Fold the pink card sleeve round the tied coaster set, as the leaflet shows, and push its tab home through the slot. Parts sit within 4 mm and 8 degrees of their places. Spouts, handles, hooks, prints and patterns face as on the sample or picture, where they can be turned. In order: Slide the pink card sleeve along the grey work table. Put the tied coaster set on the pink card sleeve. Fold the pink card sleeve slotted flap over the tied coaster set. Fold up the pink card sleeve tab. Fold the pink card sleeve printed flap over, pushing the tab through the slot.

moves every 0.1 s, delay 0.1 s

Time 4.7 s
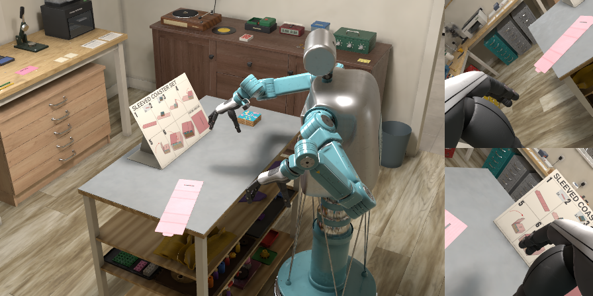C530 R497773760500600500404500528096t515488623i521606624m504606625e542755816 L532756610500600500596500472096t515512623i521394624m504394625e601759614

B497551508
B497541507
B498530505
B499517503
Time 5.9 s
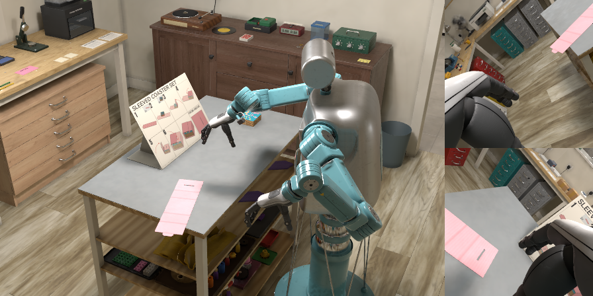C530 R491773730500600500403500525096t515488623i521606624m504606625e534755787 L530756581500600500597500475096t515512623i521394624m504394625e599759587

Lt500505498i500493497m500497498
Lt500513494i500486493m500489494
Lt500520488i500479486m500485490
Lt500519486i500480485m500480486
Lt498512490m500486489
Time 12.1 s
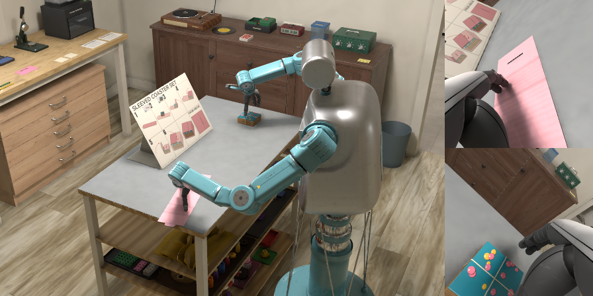C530 R529806870500600500549500587096t515488623i521606624m504606625e586736844 L459825709499600501506501400096t515537606i521370607m504369608e515779643

L511502529499507499500
L510502529500506499500t500499501m501502501
L510503529500506500500
L511502529499507500500t500499502m501502502
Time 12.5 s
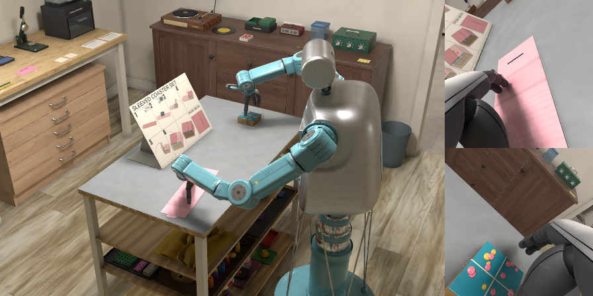C530 R529806870500600500549500587096t515488623i521606624m504606625e586736844 L463825721500600501497501400096t515537606i521370607m504369607e514778651

L511502529499507500500m500502502
L511503529500506500500
L510503527500506500500
L508503522500505500500
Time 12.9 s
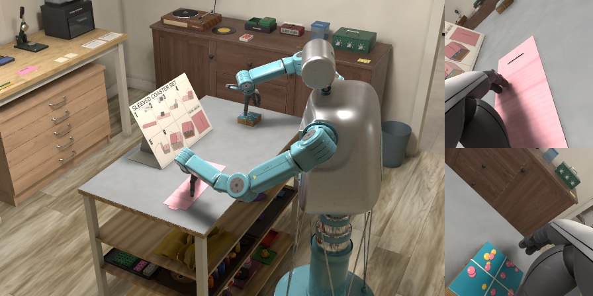C530 R529805870500600500549500587096t515488623i521606624m504606625e586736844 L467824733500600501488501401096t515536607i521370607m504369608e513777660

L506503516t499499500
L504503508500502500500
hold
hold
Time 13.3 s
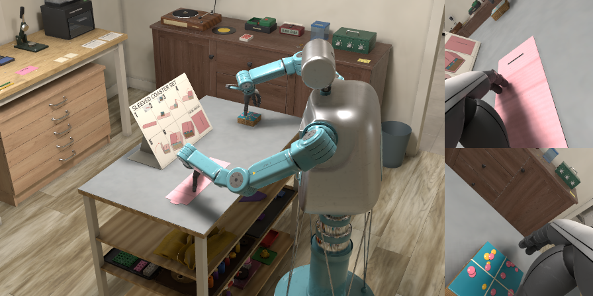C530 R529806870500600500549500587096t515488623i521606624m504606625e586736844 L470824740499600502483501402096t515537606i521370607m504370608e513776666

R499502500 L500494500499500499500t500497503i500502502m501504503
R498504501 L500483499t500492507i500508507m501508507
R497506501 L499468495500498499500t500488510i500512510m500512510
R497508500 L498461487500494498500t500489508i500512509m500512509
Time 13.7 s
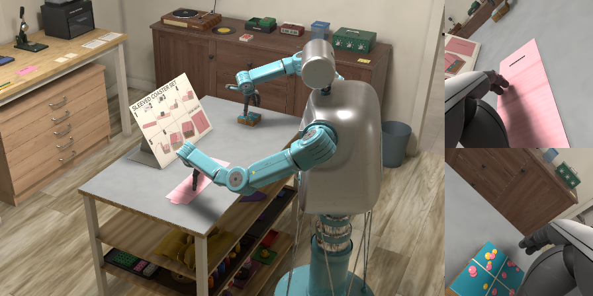C530 R529806870500600500549500587096t515488623i521606624m504606625e585736844 L470821740500600501482501402096t515534609i521373609m504373611e512775666

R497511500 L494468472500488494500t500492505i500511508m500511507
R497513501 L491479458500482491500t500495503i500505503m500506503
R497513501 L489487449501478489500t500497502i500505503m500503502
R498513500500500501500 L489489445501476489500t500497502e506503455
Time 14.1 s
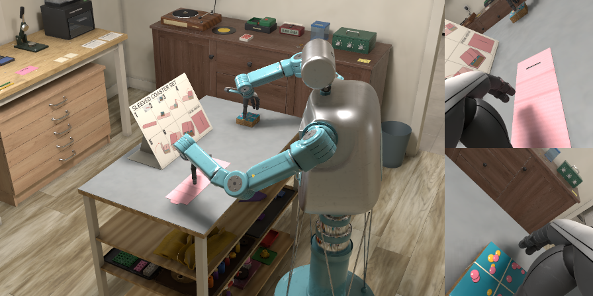C530 R527811871500600500549500587096t515488623i521606624m504606625e583738843 L468808729507600502499502400096t515522617i521386619m504387621e511774655

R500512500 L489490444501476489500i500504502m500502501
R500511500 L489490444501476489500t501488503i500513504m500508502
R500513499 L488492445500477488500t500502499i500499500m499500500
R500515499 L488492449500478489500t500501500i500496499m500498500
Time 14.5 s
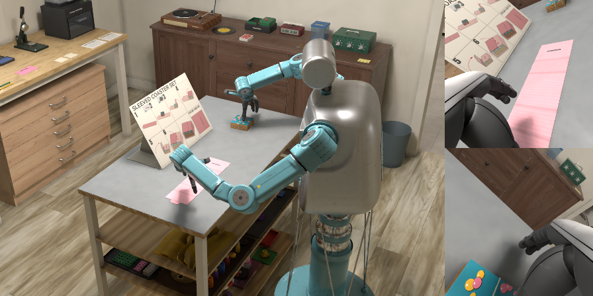C530 R527814871498600499549501587096t514486622i521606624m504606625e582739842 L464804706521597509534501406096t515517620i521392622m504390622e514775637

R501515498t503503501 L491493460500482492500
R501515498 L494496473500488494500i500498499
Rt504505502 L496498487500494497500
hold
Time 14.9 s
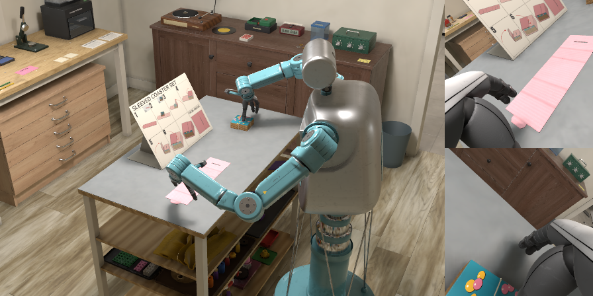C530 R527814871497600498549504587096t513485622i521606624m504606625e583739843 L461801689529594515556496417096t515518620i521388621m504388622e517774626

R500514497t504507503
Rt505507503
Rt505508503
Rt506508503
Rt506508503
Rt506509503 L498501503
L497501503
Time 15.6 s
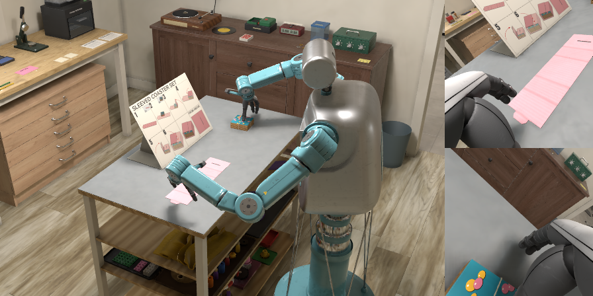C530 R527814871496600496549505587096t514485622i521606624m504606625e583739843 L460800687530594516558496419096t515518620i521388621m504388622e517774625

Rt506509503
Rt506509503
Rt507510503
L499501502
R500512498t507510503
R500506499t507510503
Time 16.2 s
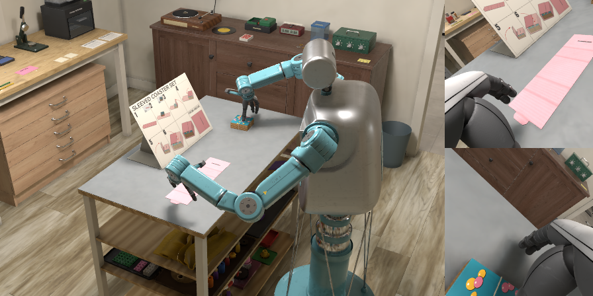C530 R527814871496600496549505587096t514487623i521606624m504606625e584739843 L460800687530594516558496419096t515518620i521388621m504388622e517774626

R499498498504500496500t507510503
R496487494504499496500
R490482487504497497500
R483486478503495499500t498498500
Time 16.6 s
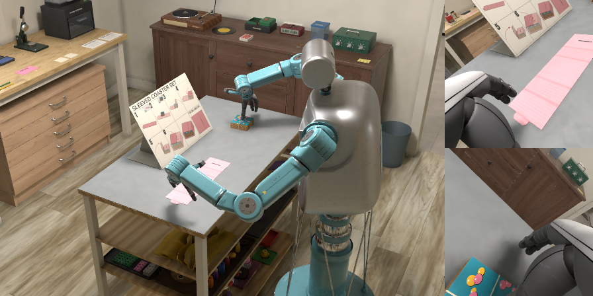C530 R526812870499600498548503588096t520494625i521606624m504606625e583738843 L460801688530594516558495419096t515518620i521388621m504388622e517774626

R480494474501494500500t495493498e484496495
R484500479500495499500t495493498
R489501487t497495498
R496501494500499500500
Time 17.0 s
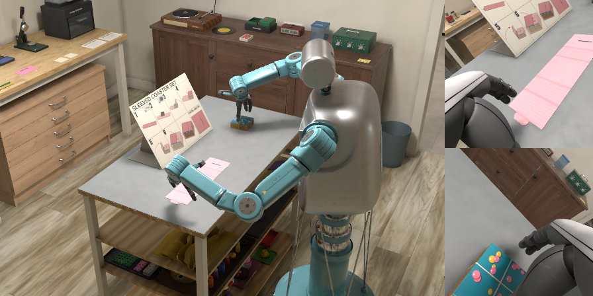C530 R519808861500600500541500591096t517490624i521606624m504606625e578737841 L460800688530594516558495419096t515518620i521388621m504388622e517774626

hold
Rt499499500
R500501500
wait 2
R500505500
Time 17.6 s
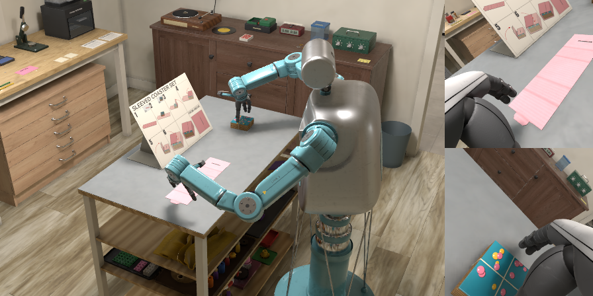C530 R518808859500600500540500592096t515487623i521606624m504606625e577737841 L460800688530594516558495419096t515518620i521388621m504388622e517774626

R500510500
R499517500
R499521500
R500518500
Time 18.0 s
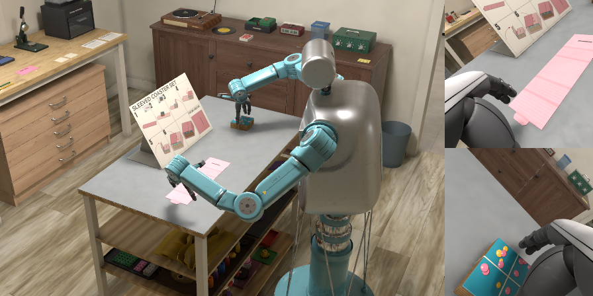C530 R518812859500600500540500592096t515488623i521606624m504606625e576739840 L460800688530594516558495419096t515518620i521388621m504388622e517774626

R501512500
R500506500
hold
hold
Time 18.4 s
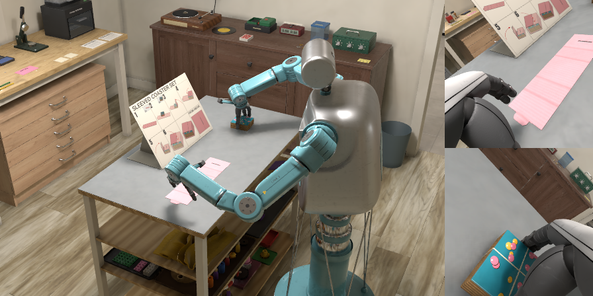C530 R518818859500600500540500591096t515488623i521606624m504606625e575741840 L460800688530594516558495419096t515518620i521388621m504388622e517774626

hold
hold
hold
Rt500505501i500495501m500495500
hold
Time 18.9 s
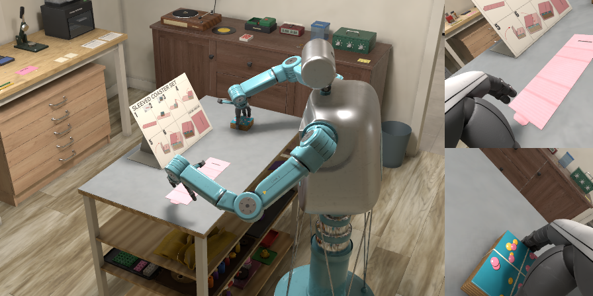C530 R518818859500600500540500592096t515488623i521606624m504606625e575741839 L460800688530594516558495419096t515518620i521388621m504388622e517774626

Rt500508501i500495501m500495500
Rt500507500i500494500m500495500
Rt500506500i500494500m500495500
Rt500501500i501500500m500495500
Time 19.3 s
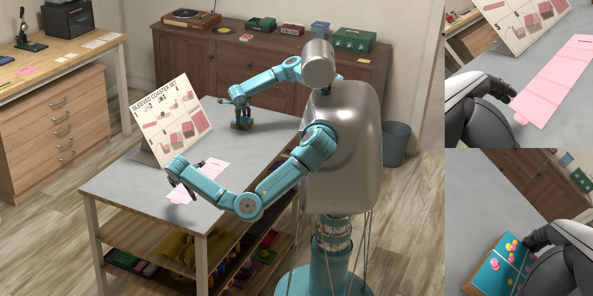C530 R518818859500600500540500592089t515496624i521599625m504600625e575741839 L460800688530594516558495419096t515518620i521388621m504388622e517774626

Ri500502500m500495500
Rt500507501i500495501m500499500
Rt500516501i499489501m500497500
Rt500523501i499485501m500495500
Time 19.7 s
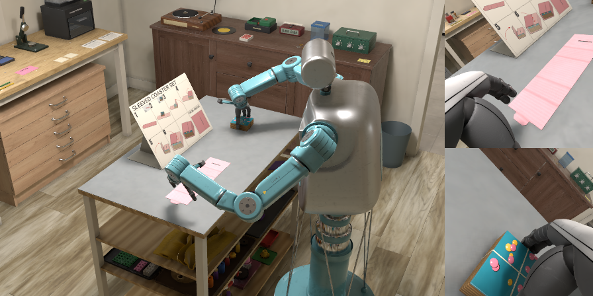C530 R518818859500600500540500592087t515496624i521599625m504597625e575741839 L460800688530594516558495419096t515518620i521388621m504388622e517774626

Rt501524500i499486501m500493500
hold
Ri500485501
R500496499m500492500
R500488499500499500500
R497481493500495500500
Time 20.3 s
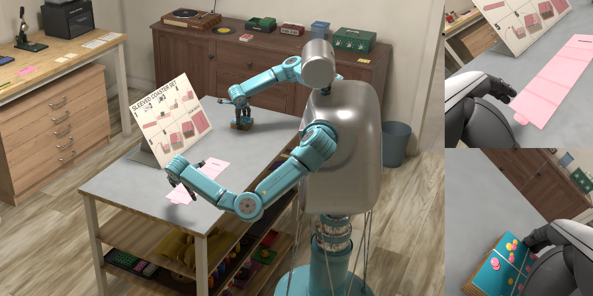C530 R518818859500600500540500592082t515499624i521596625m504597625e575741840 L460800688530594516558495419096t515518620i521388621m504388622e517774626

R494478484500488500500
R491481475501482500500
R488487469500477500500e501491501
R486492465500475499500e499493500
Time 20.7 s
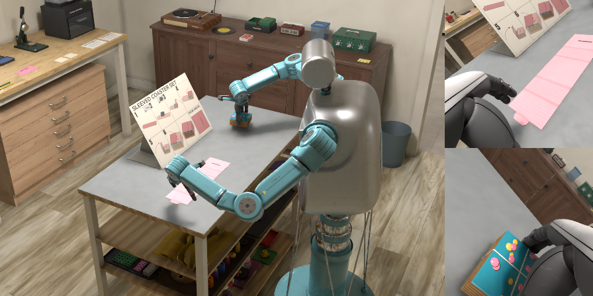C530 R515810853500600500526500597082t515499624i521596625m504597625e577738841 L460800688530594516558495419096t515518620i521388621m504388622e517774626

R485494464500474500500e497495499
R486495463500474500500
R486494463500474500500
R486495464499474500500
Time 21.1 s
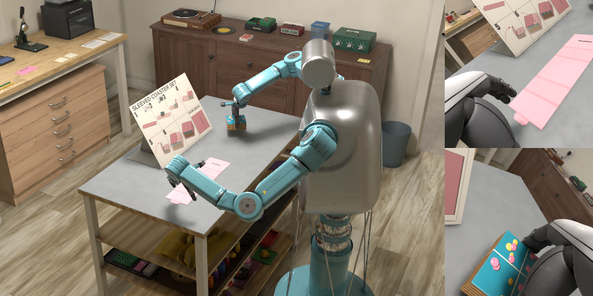C530 R509807838500600501488499599082t515499624i521596625m504597625e576736841 L460800688530594516558495419096t515518620i521388621m504388622e517774626

R486495464499474500500
R486496464500474500500e494496498
R486496464500474500500e492495497
R486496464500474500500e491496496
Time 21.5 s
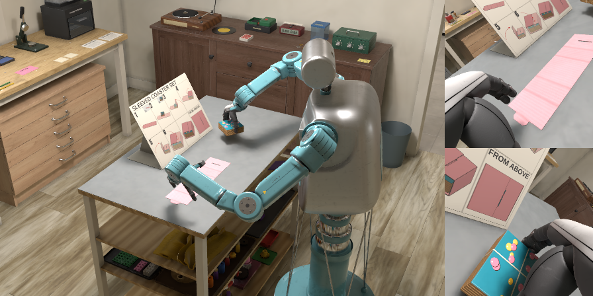C530 R503805823500600500452500588082t515499624i521596625m504597625e574735840 L460801688530594516558495419096t515518620i521388621m504388622e517774626

R486497464499474500500
R486497464499473500500
R486498464500474500500
R486499464500474500500
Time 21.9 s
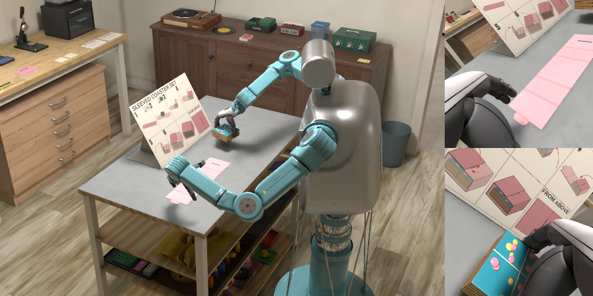C530 R498804810500600500426500567082t515499624i521596625m504597625e570734838 L460800688530594516558495419096t515518620i521388621m504388622e517774626

R486499464499474500500e488497493
R487500464499474500500e487496492
R486500464500474500500e485496491
R486501464500474500500e484498490 L500501500500500499500
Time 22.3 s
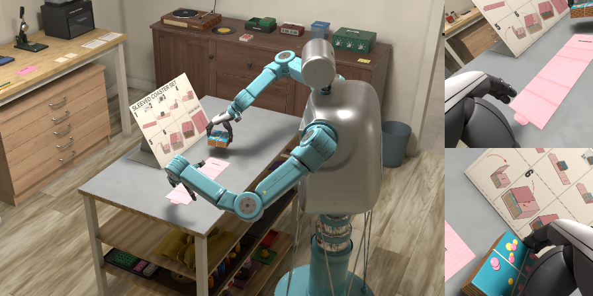C530 R491804793500600500404500529082t515499624i521596625m504597625e565733835 L460800688530594516558495419096t515518620i521388621m504388622e517774626

R486501464499474500500e484499489
R487501464499474500500e483499487
R486502464499474501500e482498485
R486503464500474501500
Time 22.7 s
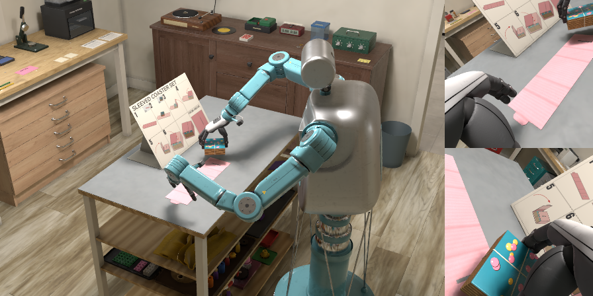C530 R486804779501600500400501496082t515499624i521596625m504597625e557733830 L460801688531594516558495419096t515518620i521388621m504388622e517774626

R486503464500474500500
R486504464500474500500
R486504464500474500500
R486504464500473500500
